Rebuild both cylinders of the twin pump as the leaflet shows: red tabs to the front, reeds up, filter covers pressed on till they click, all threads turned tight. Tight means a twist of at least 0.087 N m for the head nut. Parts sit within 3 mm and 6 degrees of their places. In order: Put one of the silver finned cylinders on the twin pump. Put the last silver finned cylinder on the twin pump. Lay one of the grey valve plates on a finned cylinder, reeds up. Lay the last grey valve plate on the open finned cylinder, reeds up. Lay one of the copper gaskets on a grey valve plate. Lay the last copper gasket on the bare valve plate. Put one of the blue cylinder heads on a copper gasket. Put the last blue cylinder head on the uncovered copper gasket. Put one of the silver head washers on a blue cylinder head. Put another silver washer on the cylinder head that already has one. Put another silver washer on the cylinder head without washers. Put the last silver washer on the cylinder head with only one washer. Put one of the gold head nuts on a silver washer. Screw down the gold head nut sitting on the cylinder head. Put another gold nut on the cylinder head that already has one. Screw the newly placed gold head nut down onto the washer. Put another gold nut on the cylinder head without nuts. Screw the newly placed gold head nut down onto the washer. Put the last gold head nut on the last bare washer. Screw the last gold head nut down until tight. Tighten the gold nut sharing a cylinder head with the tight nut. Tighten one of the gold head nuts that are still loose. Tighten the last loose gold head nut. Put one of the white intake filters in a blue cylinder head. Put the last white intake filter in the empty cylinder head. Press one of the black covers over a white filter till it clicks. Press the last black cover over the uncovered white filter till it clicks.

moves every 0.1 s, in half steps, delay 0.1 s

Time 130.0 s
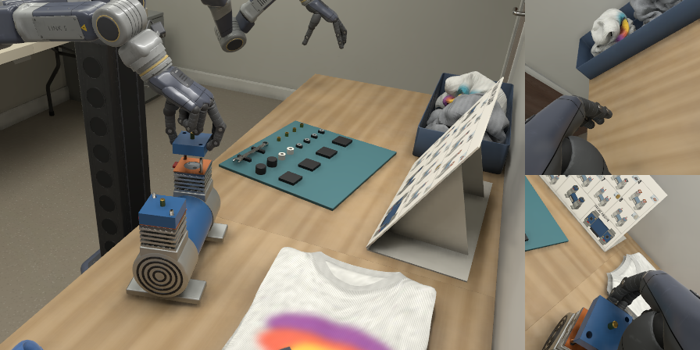C529 R474608468501600500599500484053t515512625i524580625m506580625r490543556l478542551e375567494 L555616674500600500401500515096t515512623i521394624m504394625r487393622l472396602e479619699

hold
R498504499
R499510498501500502500
R501512498
R500510500
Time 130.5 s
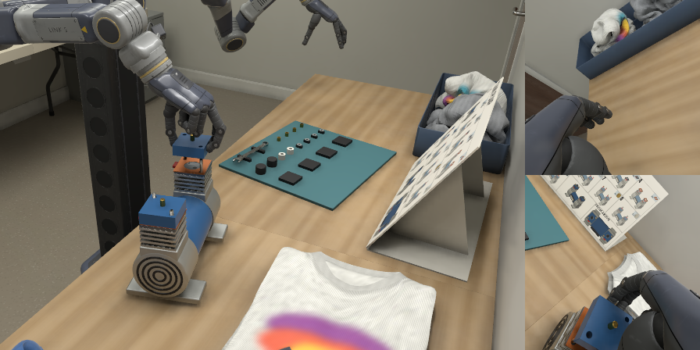C529 R474609467499600501599501484053t515512625i524580625m506580625r490543556l478542551e375568494 L555616674500600500401500515096t515512623i521394624m504394625r487393622l472396602e479619699

hold
hold
hold
R498510501
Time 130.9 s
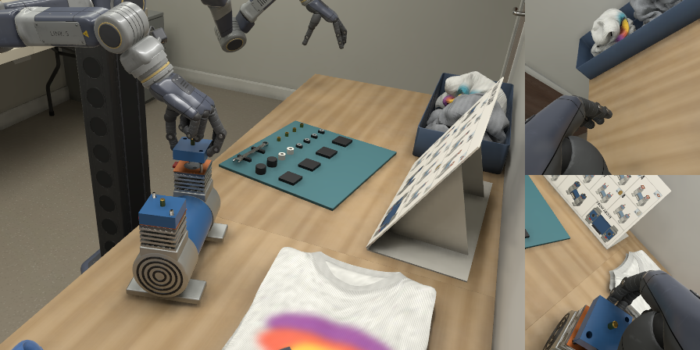C529 R474611467499600501599501484053t515512625i524580625m506580625r490543556l478542551e375568494 L555616674500600500401500515096t515512623i521394624m504394625r487393622l472396602e479619699

R498522501
R499526502
R499522502e498506501
R499512502
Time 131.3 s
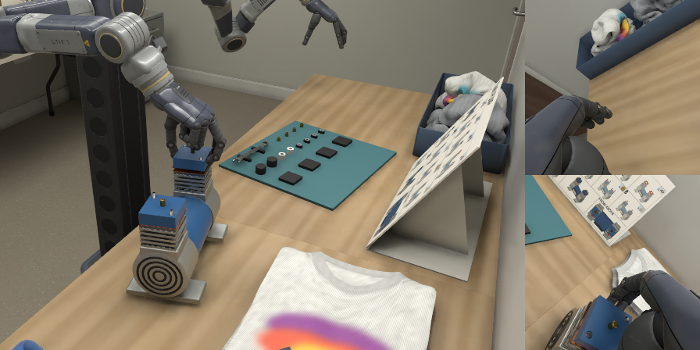C529 R474616467500600501599501484053t515512625i524580625m506580625r490543556l478542551e375571494 L555616674500600500401500515096t515512623i521394624m504394625r487393622l472396602e479619699

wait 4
R498500501t502518498i499491499m500492499
Rt501506500i500497500m500497500
Rt500499500i500501500m500501500
Rt500498500i500502500m500502500
Rt500497500i500503500m500503500
Rt500496500i500504500m500504500
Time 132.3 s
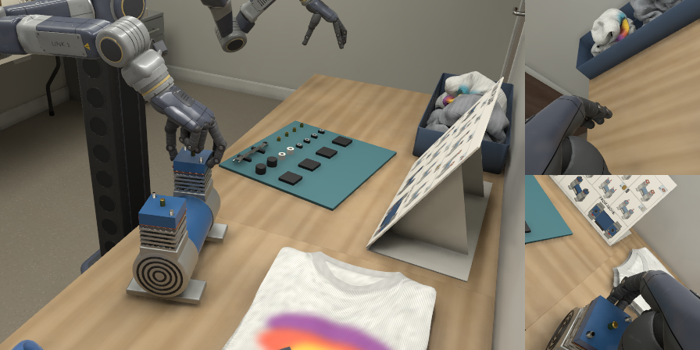C529 R474616467499600501599501484058t515509625i524582626m506582625r490543556l478542551e375571494 L555616674500600500401500515096t515512623i521394624m504394625r487393622l472396602e479619699

Rt500492500i500509500m500509500r500498503l500498504
Rr500499503l500499503
Rr500498506l501498506
Rt500499500l501499503
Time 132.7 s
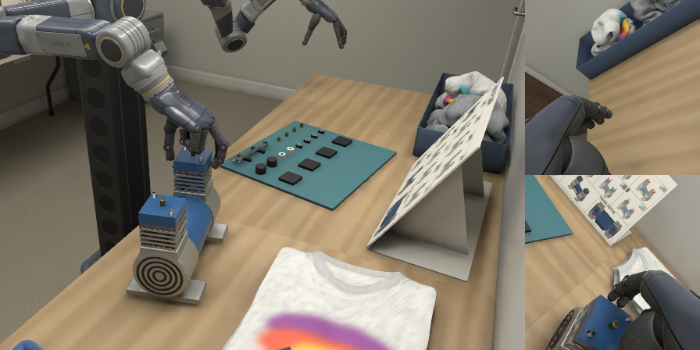C529 R474617467499600501599501484074t515502625i524591626m506591625r490542560l478540554e375571494 L555616674500600500401500515096t515512623i521394624m504394625r487393622l472396602e479619699

R498494501l500500502
R498478501r500500502l500500502
R498458501r500500502
R499442502r500500502
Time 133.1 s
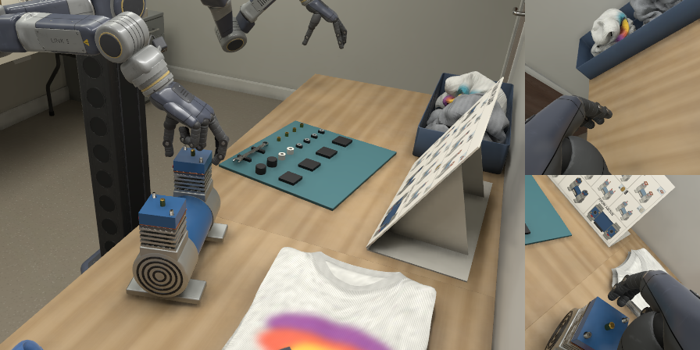C529 R474612467499600501599501484074t515502625i524591626m506591625r490541564l478539558e375569494 L555616674500600500401500515096t515512623i521394624m504394625r487393622l472396602e479619699

R499434502r500500502l500500502e506466493
R499442502e505466497 Le499498498
R498458499l501500501e505474497
R498478499
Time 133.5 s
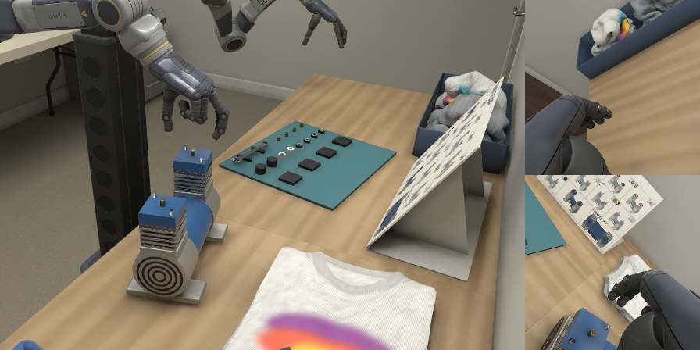C529 R474599467499600501599501484074t515502625i524591626m506591625r490541566l479539559e376563493 L555616674500600500401500515096t515512623i521394624m504394625r487393622l472396602e479619699

hold
hold
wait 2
B500496500
B500485499
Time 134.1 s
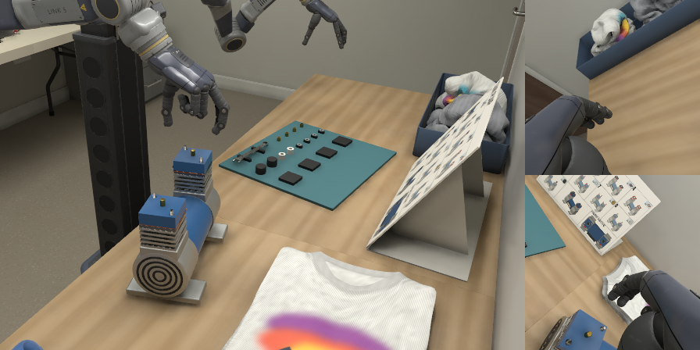C529 R474599467499600501599501484074t515502625i524591626m506591625r490541566l479539559e376562493 L555616674500600500401500515096t515512623i521394624m504394625r487393622l472396602e478619699

B500470499
B500457498
R493504488502500499500 B499450498
B499451498
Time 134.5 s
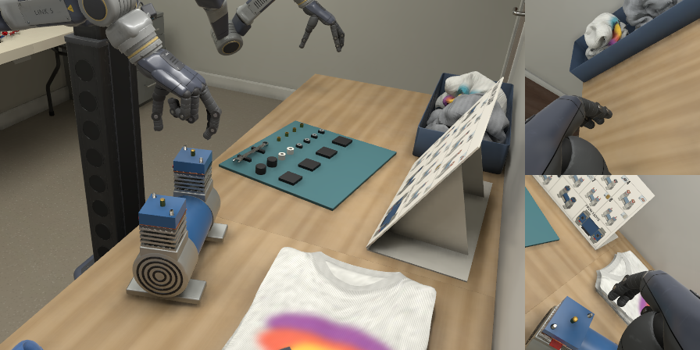C529 R468599454499600501599501484074t515502625i524591626m506591625r490541566l479539559e368563478 L550616660500600500401500515096t515512623i521394624m504394625r487393622l472396602e472619683

B500458499
B500470499
B500486499
hold
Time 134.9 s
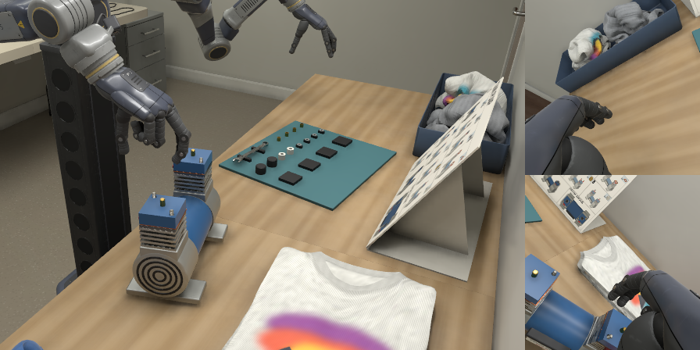C529 R460600438500600502599501484074t515502625i524591626m506591625r490541566l479539559e363562465 L543615643500600500401500516096t515512623i521394624m504394625r487393622l472396602e467619670

hold
R499498504
hold
hold
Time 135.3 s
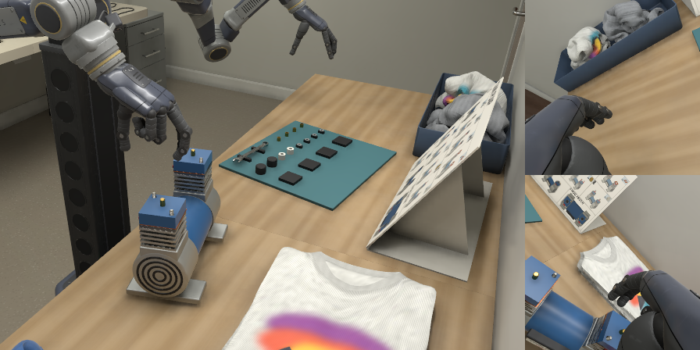C529 R461599440500600501599501484074t515502625i524591626m506591625r490541566l479539559e363562466 L543616645500600500401500515096t515512623i521394624m504394625r487393622l472396602e467619671

hold
hold
hold
hold
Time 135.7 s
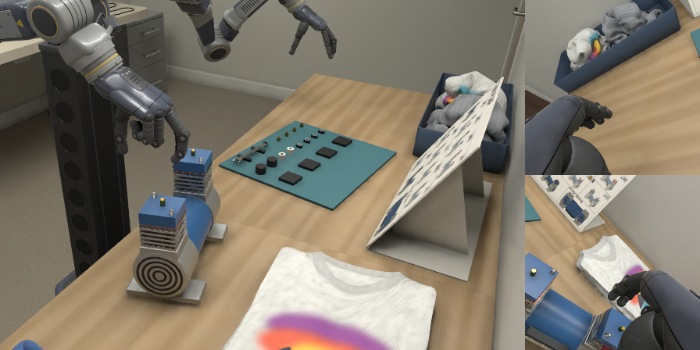C529 R460599439500600501599501483074t515502625i524591626m506591625r490541566l479539559e363562466 L543616644500600500401500516096t515512623i521394624m504394625r487393622l472396602e467619671

Rt500498500i498504500m499491498
Rt500493500i496509500m498469486
Rt500488499i494512499m499458467
Rt500488498i494510498m501465456
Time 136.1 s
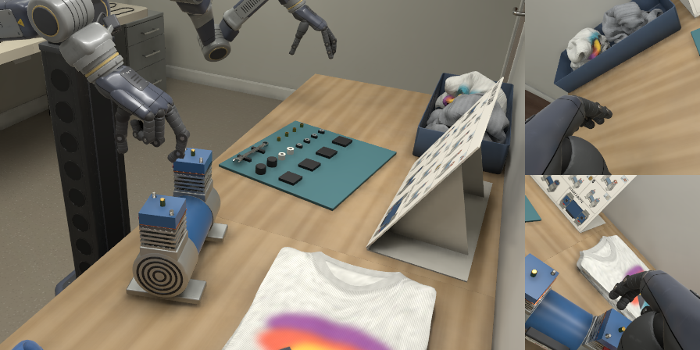C529 R460599439500600501599501483072t515497625i521598626m505569617r490541566l479539559e363562466 L543616645500600500401500516096t515512623i521394624m504394625r487393622l472396602e467619671

Ri495505498m501483466
Rm501495483
Rm500499494
Ri500503499m500500497
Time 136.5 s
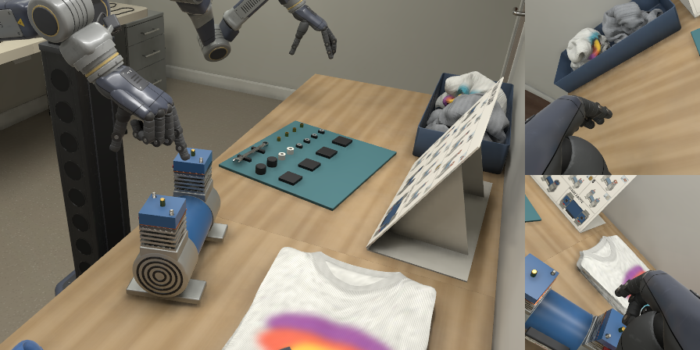C529 R460599439500600501599501483070t515488623i515602625m506543577r490541566l479539559e363562466 L543616645500600500401500516096t515512623i521394624m504394625r487393622l472396602e467619671

hold
hold
R499498504t500503501i500499500
R508490517500498500500t500514501i500490501
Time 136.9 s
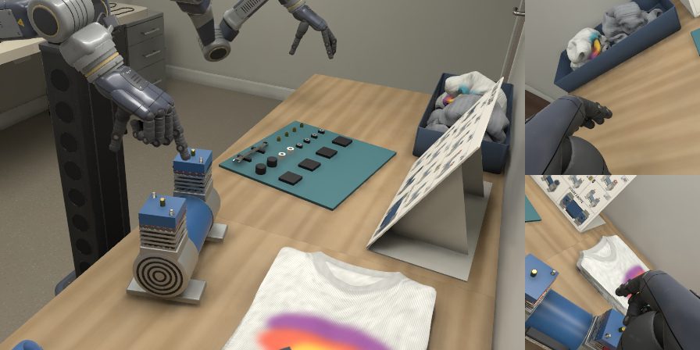C529 R460599439500600501599501483072t515488623i515605624m506544574r490541566l479539559e363562466 L543616645500600500401500516096t515512623i521394624m504394625r487393622l472396602e467619671

R519482536500494500500t500517500i500488501
R533496563500490500500t500514497i500490499e518490488
R544518582500486500500t500510492i500490491e521492485
R550530590500484500500t500511484i500488483e528500479
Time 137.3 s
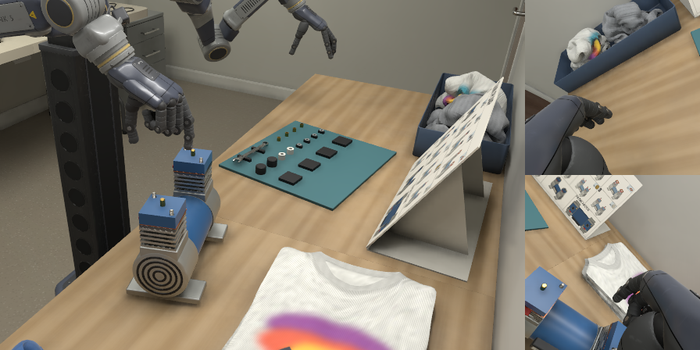C529 R466598449499600501599501489047t515505622i515590625m506544574r490541566l479539559e366560463 L543616645500600500401500516096t515512623i521394624m504394625r487393622l472396602e467619671

R550532592501484498500t501509486i501489484e535502476
R548532591501484498500t501511490i501490490e544498474
R549530590500484500500t501511496i501489497e558496470
R550530590498486499500t501510499i501488500e566494468
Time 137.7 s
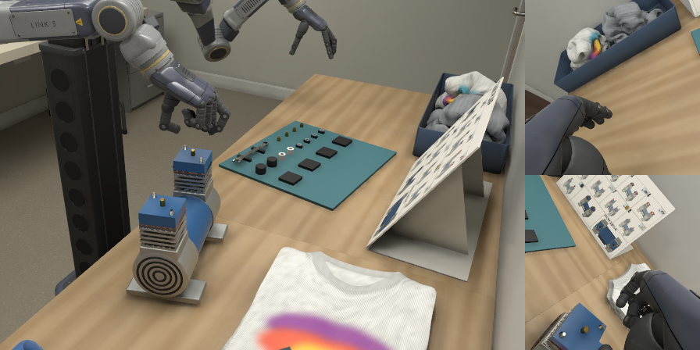C529 R477606469499600501600501501026t516519607i516575607m506544574r490541566l479539559e376560457 L543616645500600500401500516096t515512623i521394624m504394625r487393622l472396602e467619671

R550530590501486498500t501509500i501490501e574498470
R549532590501484498500i501495500e582504472
R548532591501484498500t500504500i500497500e593502477
R549530590501484498500t499498500i500497499
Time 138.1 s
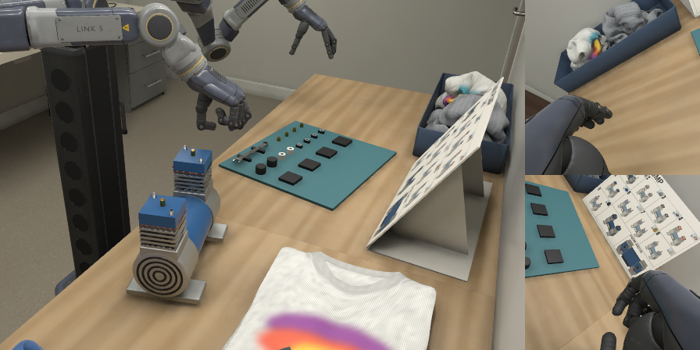C529 R489613489499600501599501513010t517529607i518564608m506543574r490541566l479539559e395559451 L543616645500600500401500516096t515512623i521394624m504394625r487393622l472396602e467619671

R549530590500484500500t500501498i501492497m500500498r500500499l500500499
R550530590500486500500t500502500i500499500m500500501r500499500l500499500
R550532590499486498500t501505498i501495498m500500499r500500499l500500499e614516506
R549532590499484498500t500501500i499503501m500500501r500500501l500500501e612518515
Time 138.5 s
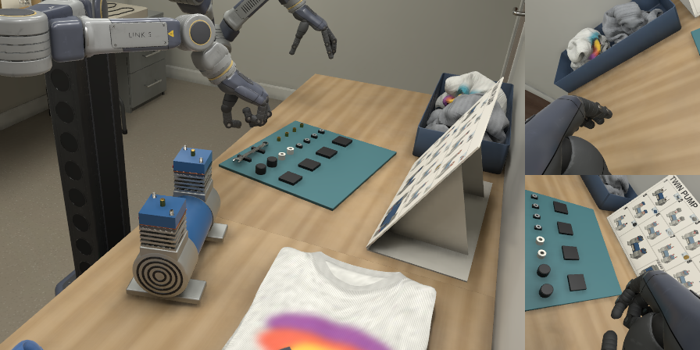C529 R502621511499600500597501526006t517531606i518560607m506543574r490540565l479539559e419562450 L543616645500600500401500516096t515512623i521394624m504394625r487393622l472396602e467619671

R549530590501484498500e608522523
R549530590501486498500t500499501e601526531
R549530590501486498500e599526541
R549530590500484500500e596524551
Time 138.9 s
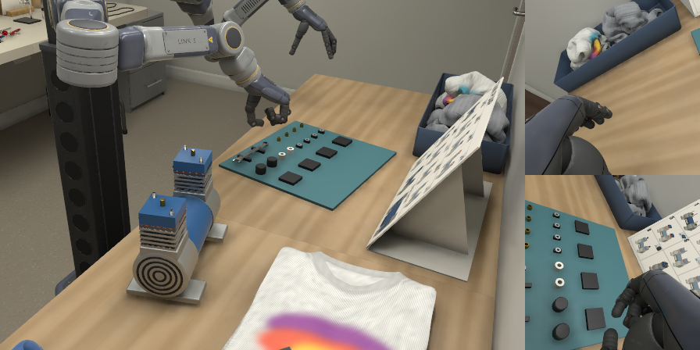C529 R512627528500600500593500536007t517531606i518562608m506543574r490541566l479539560e443567457 L543616645500600500401500516096t515512623i521394624m504394625r487393622l472396602e467619671

R549532588500484500500e587526554
R549532588501484498500e581524561
R549530590501484498500e574526565
R549530588501486498500e568522570
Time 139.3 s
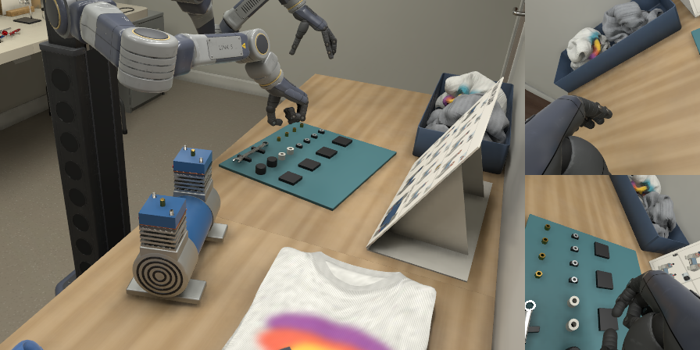C529 R524635550499600500588501548007t517531606i518562608m506543574r490541566l479539560e461573471 L543616645500600500401500516096t515512623i521394624m504394625r487393622l472396602e467619671

R549530588501486498500e561524574
R549530588501484498500e556524579
R547530581501486498500e547520579
R535530561501490496500
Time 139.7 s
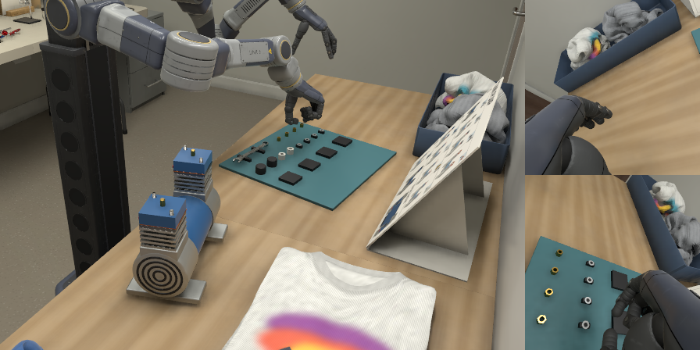C529 R534642568499600499582501557007t517531606i518562608m506543574r490541566l479539560e474577488 L543616645500600500401500516096t515512623i521394624m504394625r487393622l472396602e467619671

R521526539501494496500
R509514515501496498500
hold
R499498498
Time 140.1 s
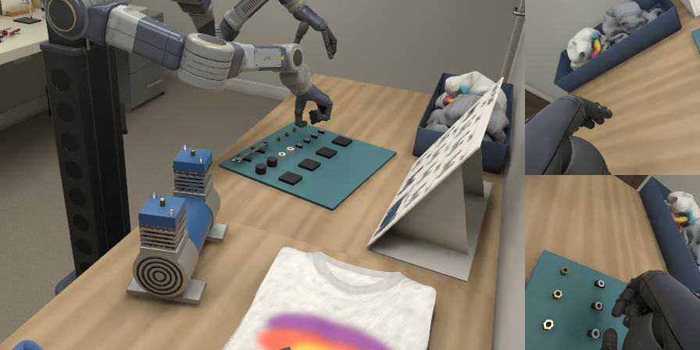C529 R539647575500600499580501561007t517531606i518562608m506543574r490541566l479539560e476580494 L543616645500600500401500516096t515512623i521394624m504394625r487393622l472396602e467619671

hold
hold
R498498499
hold
R499498498
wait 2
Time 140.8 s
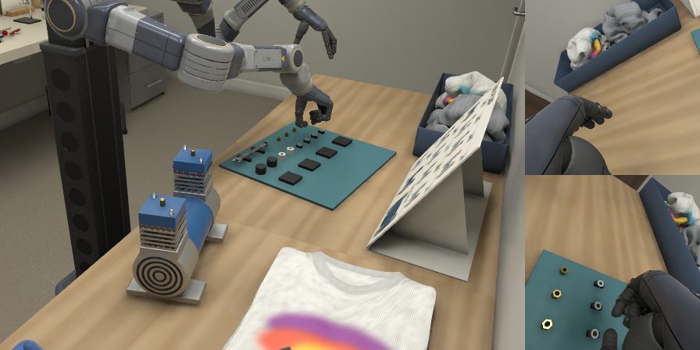C529 R539647575500600500580500561007t517531606i518562608m506543574r490541566l479539560e476580494 L543616645500600500401500516096t515512623i521394624m504394625r487393622l472396602e467619671

hold
R497522497
R495544495
R493548496502502499500e495524503
R496540499
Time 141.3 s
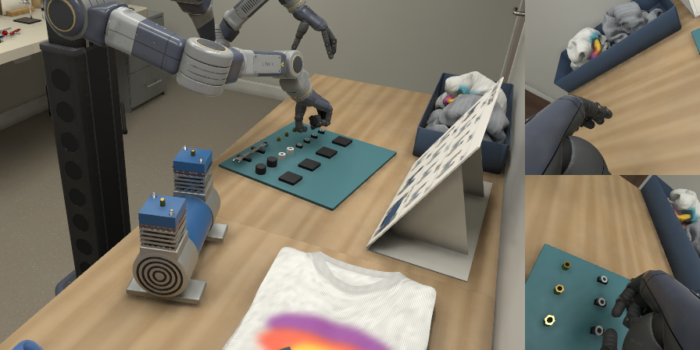C529 R538654574500600500580500560007t517531606i518562608m506543574r490541566l479539560e476584494 L543616645500600500401500516096t515512623i521394624m504394625r487393622l472396602e467619671

R498522499500500500500
R496506499
hold
hold
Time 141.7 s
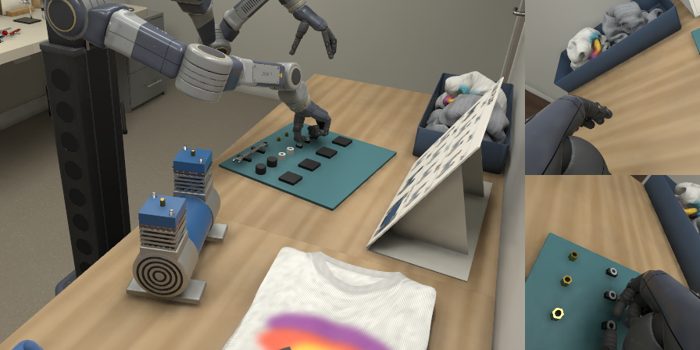C529 R538657574500600500580500560007t517531606i518562608m506543574r490541566l479539560e475585495 L543616645500600500401500516096t515512623i521394624m504394625r487393622l472396602e467619671

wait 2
Rt500505500i500495500
hold
Ri501495500
Ri501495500
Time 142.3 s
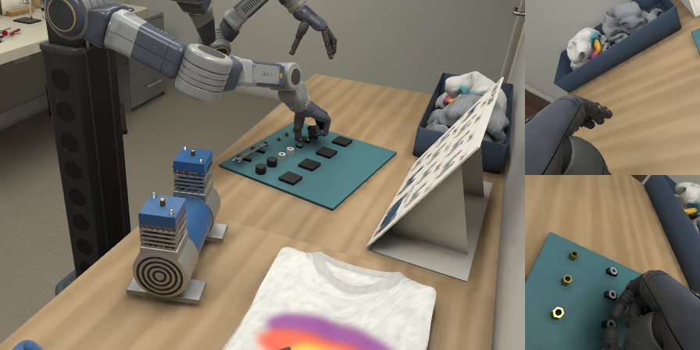C529 R538657574500600500580500560000t517536606i518558608m506543574r490541566l479539560e475585495 L543616645500600500401500516096t515512623i521394624m504394625r487393622l472396602e467619671

Rt500499500i500497500
Rt500499499i500498499r500500499l500500499
Rm500500498r500500497l500500497
Rt501503499i501498499m500500497
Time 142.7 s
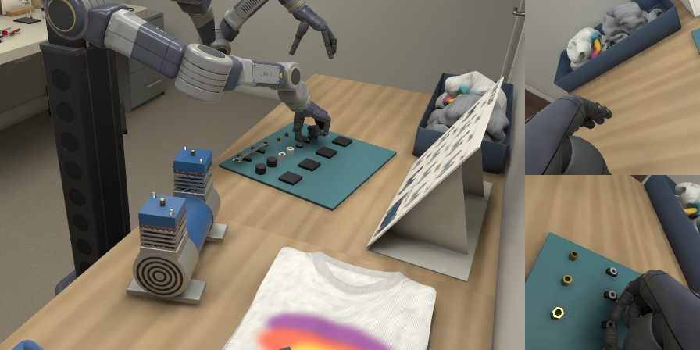C529 R538657574500600500580500560000t517534606i519556608m506543573r490541565l479539559e475585495 L543616645500600500401500516096t515512623i521394624m504394625r487393622l472396602e467619671

Rm500500497r500500497l501500497
Ri500498499m500500497r500500497l501501498
Rr500501498
R498494499m500501498l500501499
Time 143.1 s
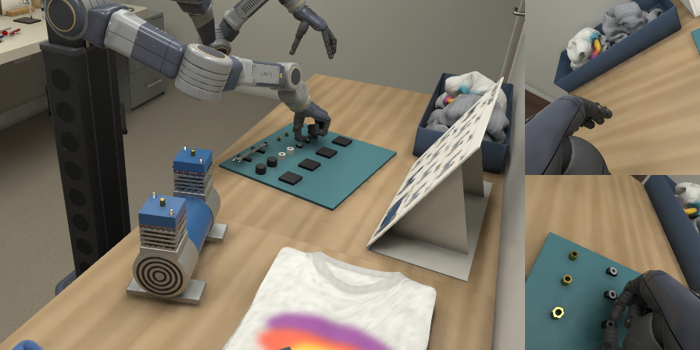C529 R538657574500600500580500560000t518535607i519556608m506543569r490541561l479540556e475585495 L543616645500600500401500516096t515512623i521394624m504394625r487393622l472396602e467619671

R498486499t500502499
R498476499
R498466499
R498468499
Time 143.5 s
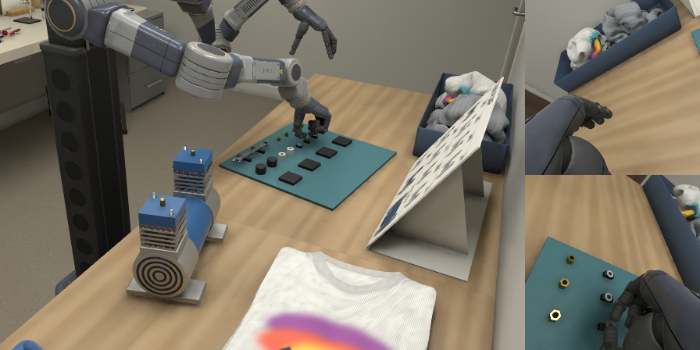C529 R538651574500600500580500560001t518535607i519556608m506544568r490541561l479540555e476583494 L543616645500600500401500516096t515512623i521394624m504394625r487393622l472396602e467619671

hold
R496496499
hold
hold
R485484479
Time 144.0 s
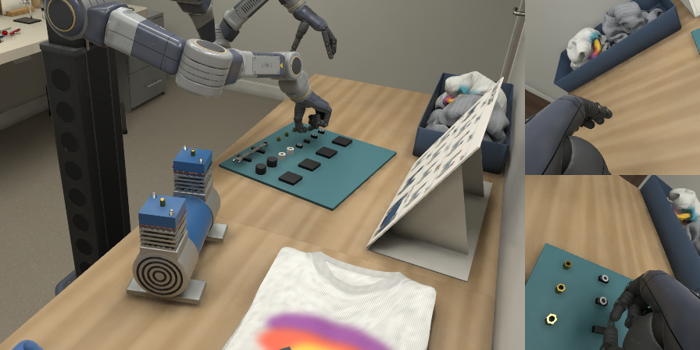C529 R538650574500600500580500560001t518535607i519556608m506544568r490541561l479540555e476582493 L543616645500600500401500516096t515512623i521394624m504394625r487393622l472396602e467619671

R470468459e481478454
R457460437e468472434
R446458423e453476421
R444456417e444472421
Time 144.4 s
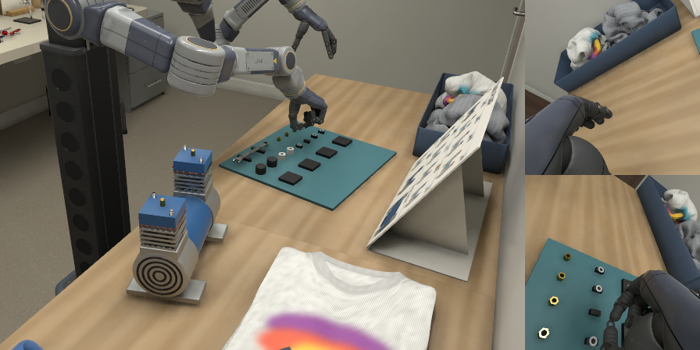C529 R531644564500600500580499560001t518535607i519556608m506544568r490541561l479540555e468578479 L543616645500600500401500516096t515512623i521394624m504394625r487393622l472396602e467619671

R444458417e436472423
R441460418e432470430
R441458418
R442456416
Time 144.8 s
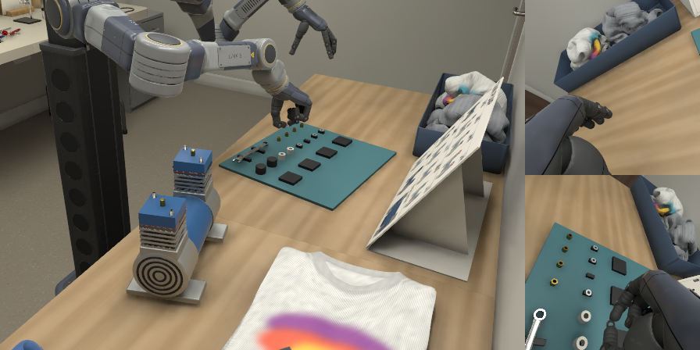C529 R519635546501600500580499560001t518535607i519556608m506544568r490541561l479540555e453571463 L543616645500600500401500516096t515512623i521394624m504394625r487393622l472396602e467619671

R444456417
R444458417499502502500e405472452
R441458418e403470460
R441458418e397478468
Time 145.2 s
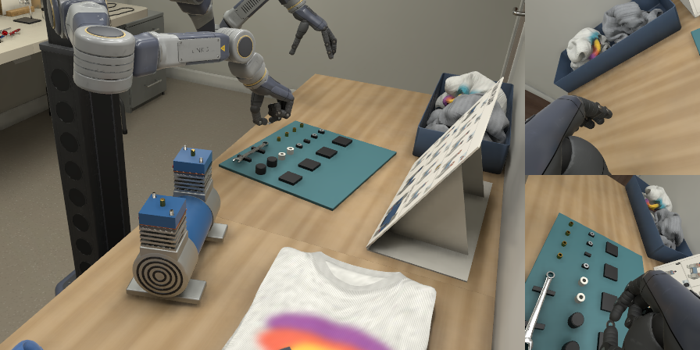C529 R507625528501600500581499559001t518535607i519556608m506544568r490541561l479540555e431566452 L543616645500600500401500516096t515512623i521394624m504394625r487393622l472396602e467619671

R443458419e392488477 Le501498498
R444458417e392494486 Le504500501
R442462416e391498496
R442466414e396508501
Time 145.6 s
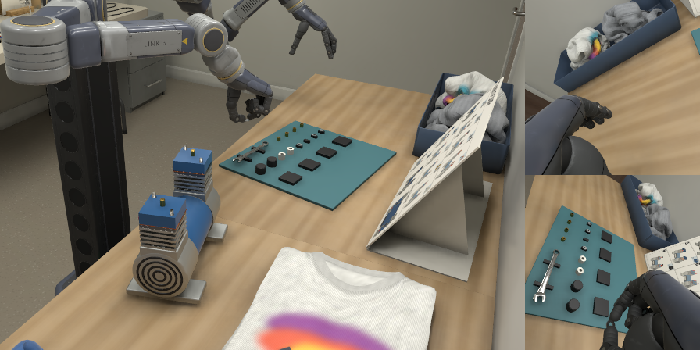C529 R495617510501600500581499559001t518535607i519556608m506544568r490541561l479540555e407564449 L543616645500600500401500516096t515512623i521394624m504394625r487393622l472396602e467619670

R441472412e400512511
R441480412e409514517
R441488412e413518522
R441494412e425522526
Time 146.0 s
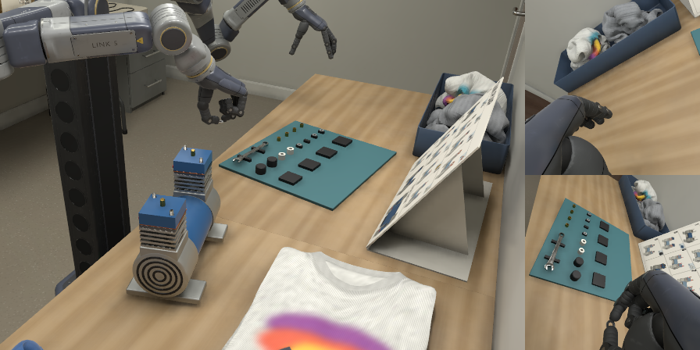C529 R480611488501600500581499559001t518535607i519556608m506544568r490541561l479540555e386567453 L543616645500600500401500516096t515512623i521394624m504394625r487393622l472396602e467619670

R442502416e435520526
R455510434e457518520
R470512457
R485510479
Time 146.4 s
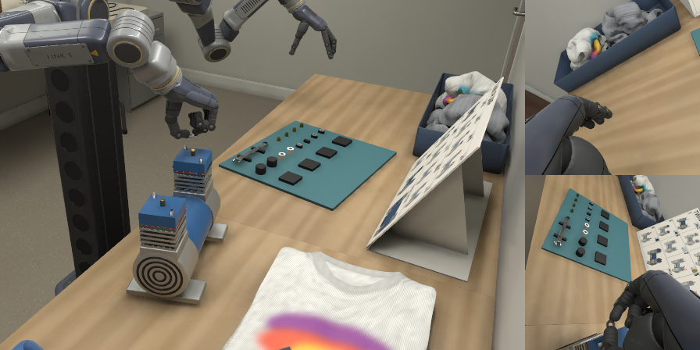C529 R471612475501600500581499559001t518535607i519556608m506544568r490541561l479540555e375572458 L543616645500600500401500516096t515512623i521394624m504394625r487393622l472396602e467619671

hold
hold
hold
hold
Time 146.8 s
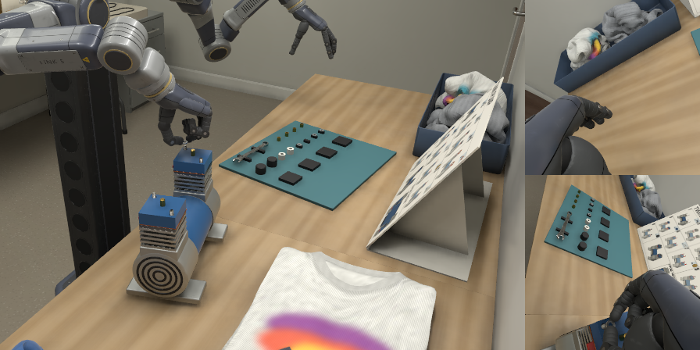C529 R470613473500600500581500559001t518535607i519556608m506544568r490541561l479540555e374572458 L543616645500600500401500516096t515512623i521394624m504394625r487393622l472396602e467619671

Rt500503498i500498500
hold
hold
R499506502
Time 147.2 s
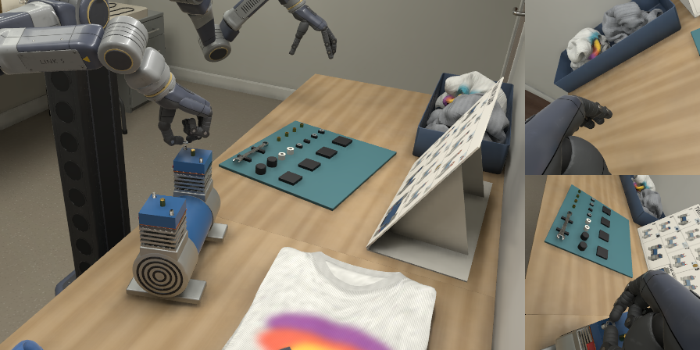C529 R470613473500600500581500559000t518535606i518557609m506544568r490541561l479540555e375572458 L543616645500600500401500516096t515512623i521394624m504394625r487393622l472396602e467619671

R499512504
R499512504
R498508499
R498504499t500502500i501496498
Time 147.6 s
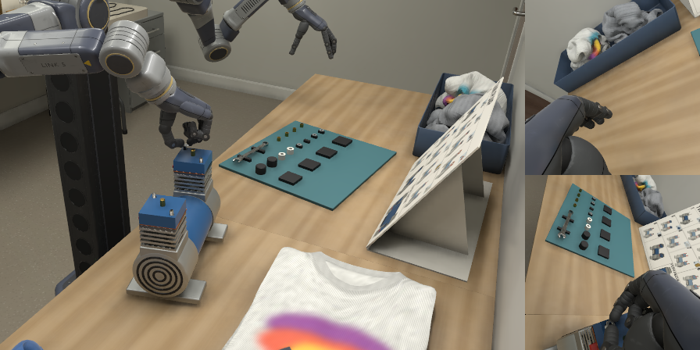C529 R470616473500600500581500559000t518536605i518556609m506544568r490541561l479540555e374573458 L543616645500600500401500516096t515512623i521394624m504394625r487393622l472396602e467619671

Rt500501501
hold
hold
R498504501
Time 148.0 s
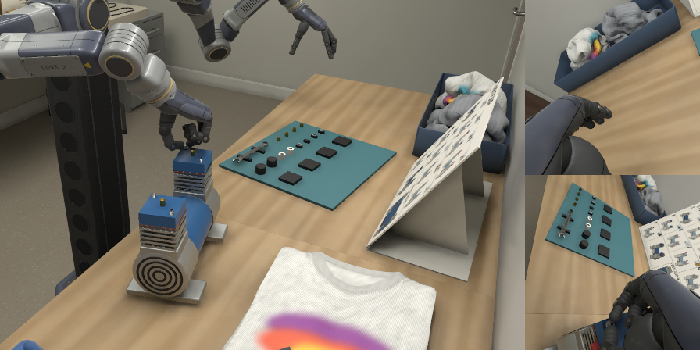C529 R470616473500600500581500559000t518535607i519556609m506544568r490541561l479540555e375574458 L543616645500600500401500516096t515512623i521394624m504394625r487393622l472396602e467619671

R498508501
R498506499
R498504499
hold
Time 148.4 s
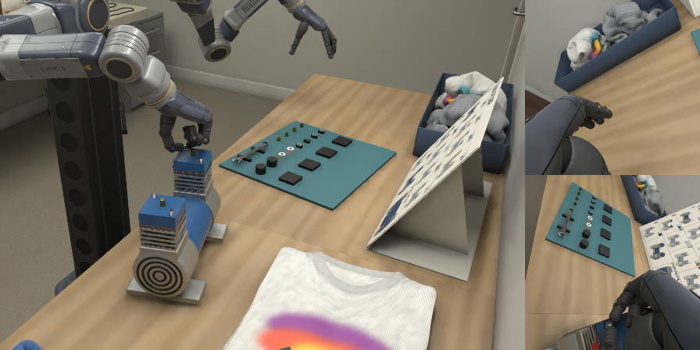C529 R470617473500600500581500559000t518534607i519555608m506544568r490541561l479540555e374574458 L543616645500600500401500516096t515512623i521394624m504394625r487393622l472396602e467619671

hold
R498500499t500504498i500498499
hold
hold
hold
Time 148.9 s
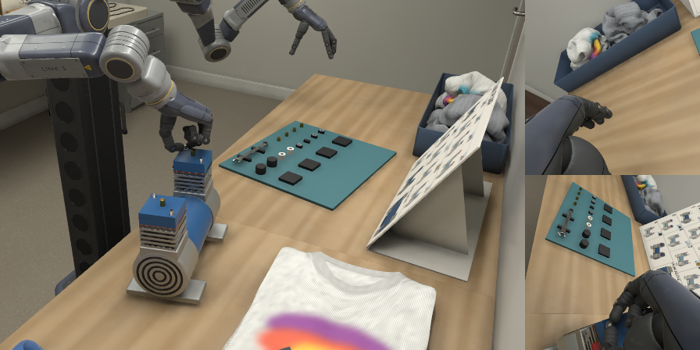C529 R470617473500600500581500559000t518535607i519556608m506544568r490541561l479540555e375574458 L543616645500600500401500516096t515512623i521394624m504394625r487393622l472396602e467619671

hold
hold
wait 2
Rt500503499i500499500
Rt500501500
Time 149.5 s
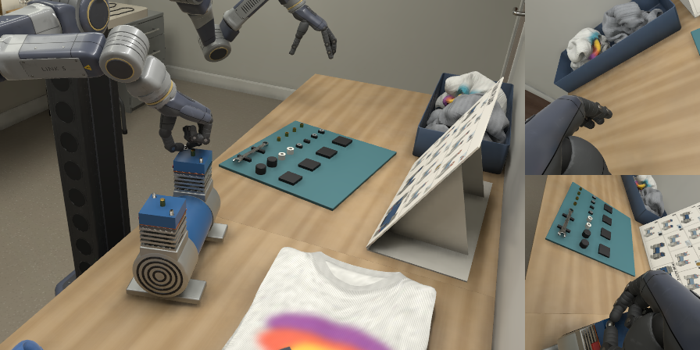C529 R470617473500600500581500559000t518535607i519556608m506544568r490541561l479540555e375574458 L543616645500600500401500516096t515512623i521394624m504394625r487393622l472396602e467619671

Rt500499500i500501500
Rt500497500i500503500
Rt500496501i499504500
Rt500496500i499505500
